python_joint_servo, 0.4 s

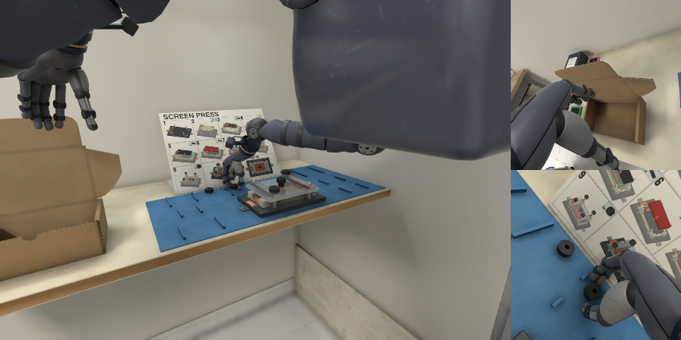R joints 43 6 -45 65 21 -59 18, 654 -20 16, 0 0 -100, 94 35 0, 37, tips 15 20 124, 23 72 126, 6 73 125, -10 40 66, -21 39 60. L joints 31 60 -14 128 41 -111 65, 463 374 267, 0 0 -100, -81 -58 0, 96, tips 15 12 123, 21 -106 124, 4 -106 125, -13 -107 122, -28 -104 102. Torso joints 760. Camera -116 297 301, 85 -45 -27, -47 -88 -3
right.servo_j([0.747, 0.104, -0.781, 1.129, 0.369, -1.028, 0.321])
right.gripper.move(0.037)
right.move_thumb(0.015, 0.020, 0.124)
right.move_index(0.023, 0.072, 0.126)
right.move_middle(0.006, 0.073, 0.125)
right.move_ring(-0.010, 0.040, 0.066)
right.move_little(-0.021, 0.039, 0.060)
left.servo_j([0.548, 1.044, -0.239, 2.237, 0.717, -1.937, 1.133])
left.gripper.move(0.096)
left.move_thumb(0.015, 0.012, 0.123)
left.move_index(0.021, -0.106, 0.124)
left.move_middle(0.004, -0.106, 0.125)
left.move_ring(-0.013, -0.107, 0.122)
left.move_little(-0.028, -0.104, 0.102)
torso.move(0.760)

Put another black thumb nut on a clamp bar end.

right.gripper.move(0.022)
right.move_thumb(0.015, 0.027, 0.124)
right.move_index(0.023, 0.063, 0.126)
right.move_middle(0.006, 0.065, 0.125)
right.move_ring(-0.010, 0.040, 0.065)
